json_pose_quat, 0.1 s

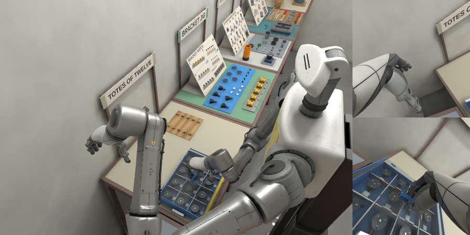R 407 47 81, 4 -1 -100, 99 -9 4, 9, tips 16 37 134, 25 63 135, 7 62 135, -11 46 60. L 601 307 490, 0 0 -100, -100 0 0, 104, tips 9 10 133, 25 -112 135, 6 -113 135, -11 -113 131. Base. Camera 185 668 1133, 32 -64 -70, -91 -41 -3
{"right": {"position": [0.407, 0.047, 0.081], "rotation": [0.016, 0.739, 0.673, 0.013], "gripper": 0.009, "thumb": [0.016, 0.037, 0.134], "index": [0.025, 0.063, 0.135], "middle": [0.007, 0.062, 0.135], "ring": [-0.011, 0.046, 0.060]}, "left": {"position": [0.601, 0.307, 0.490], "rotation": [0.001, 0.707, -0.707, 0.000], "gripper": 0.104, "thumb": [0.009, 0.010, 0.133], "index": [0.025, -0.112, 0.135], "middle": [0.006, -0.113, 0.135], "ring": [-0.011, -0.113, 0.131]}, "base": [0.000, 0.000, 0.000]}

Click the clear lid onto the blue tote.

{"right": {"position": [0.408, 0.047, 0.079], "rotation": [0.025, 0.730, 0.683, 0.014], "gripper": 0.000, "thumb": [0.014, 0.054, 0.128], "index": [0.024, 0.054, 0.132], "middle": [0.006, 0.052, 0.130]}, "left": {"rotation": [0.001, 0.707, -0.707, -0.001]}}
